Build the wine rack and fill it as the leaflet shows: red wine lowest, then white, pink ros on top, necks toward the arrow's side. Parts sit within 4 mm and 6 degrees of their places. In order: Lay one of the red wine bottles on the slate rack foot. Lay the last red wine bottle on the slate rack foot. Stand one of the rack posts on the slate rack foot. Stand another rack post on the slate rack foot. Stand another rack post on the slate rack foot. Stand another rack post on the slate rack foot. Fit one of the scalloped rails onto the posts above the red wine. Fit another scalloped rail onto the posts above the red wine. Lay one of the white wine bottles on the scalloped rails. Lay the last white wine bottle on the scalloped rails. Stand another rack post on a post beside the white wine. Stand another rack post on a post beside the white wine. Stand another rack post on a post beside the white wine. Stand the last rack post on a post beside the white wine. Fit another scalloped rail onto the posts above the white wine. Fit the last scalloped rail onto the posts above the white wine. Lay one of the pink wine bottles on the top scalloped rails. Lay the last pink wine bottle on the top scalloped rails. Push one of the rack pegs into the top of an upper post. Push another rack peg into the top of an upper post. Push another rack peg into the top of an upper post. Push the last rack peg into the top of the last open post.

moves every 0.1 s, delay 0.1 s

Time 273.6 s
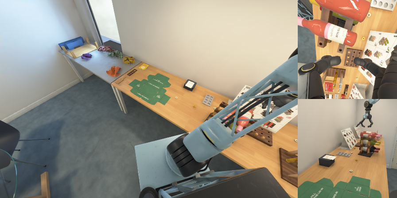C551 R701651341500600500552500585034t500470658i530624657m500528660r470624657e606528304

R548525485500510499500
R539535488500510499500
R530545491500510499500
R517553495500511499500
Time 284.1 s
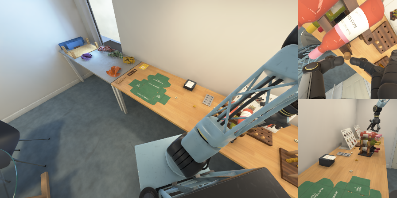C551 R680663319500600499599500511012t500480658i530625657m500516660r470621660e593520304

R500501500t500504499m500495500
R500501500t500504500m500495500
R500504500t500504500m500495500
R500510500t500504500m500496500
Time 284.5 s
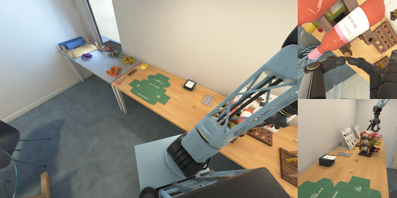C551 R680664319500600499599500511003t500484658i530625657m500510660r470621660e593521305

R500514500t500504500
R499516499t500504500
R499518500t500503501
R499518500t500503501
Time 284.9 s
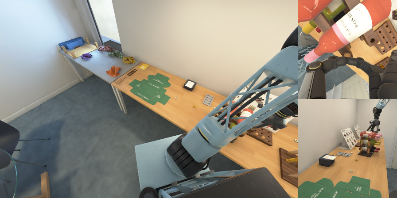C551 R681668319500600499599500511000t500488657i530625657m500507658r470621660e595522306

R499520500
Rt500501502
hold
Rm500500504
hold
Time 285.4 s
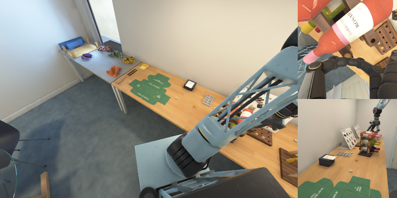C551 R681669319501600499599499511000t500489654i530625657m500508655r470621660e596522306

Rt500498503m500500503
Rt500504499i500497503m500491497r500499500
R499511500t500502500m500493498r500501499
R499499500t500494503i500499501m500504503r500504497
R500487500t500485506i500501498m500516506r500505496
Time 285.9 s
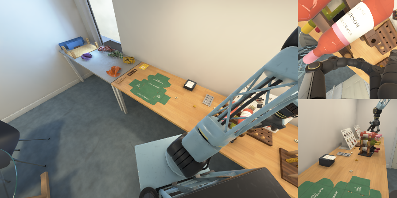C551 R681669319501600499599499511000t500489653i530622659m500507654r470618663e596522306

R500478500t500482505i500502498m500520505r500505496
R509475501i500502498r500503497
R527480504
R545489506i500505496
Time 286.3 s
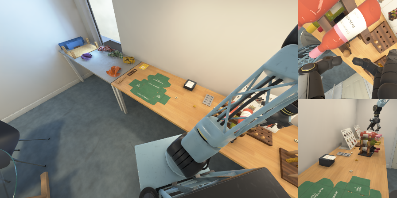C551 R683660319501600499599499511029t500473658i530621660m500525660r470623659e593520304

R555497507r500503497
R556506507500499500500t500499500i500502498m500501500r500504496
R555515507
R551526507
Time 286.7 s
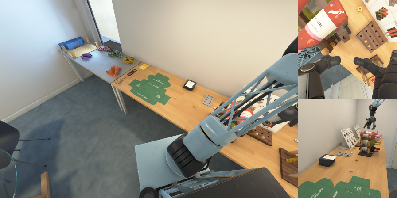C551 R704660322499600499599501512034t500470658i530625657m500527660r470622659e605529308

R545535506501499499500
R539543505r500503497
R534547504501499499500
R530550504r500504496
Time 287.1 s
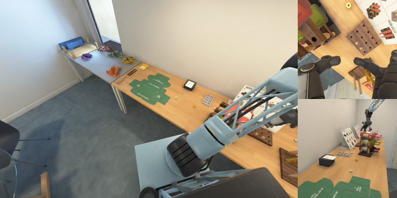C551 R722675324499600499599501513034t500470658i530624657m500528660r470622660e622545312

R529551504
R525549503501499498500
R518546502
R509537501
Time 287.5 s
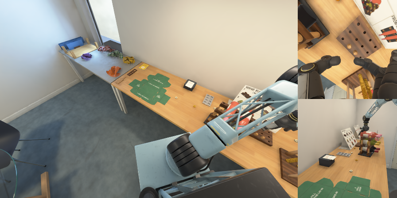C551 R734695325499600500599501514034t500470658i530624657m500528660r470622660e636563313

R503527501500500499500
R500516500
hold
hold
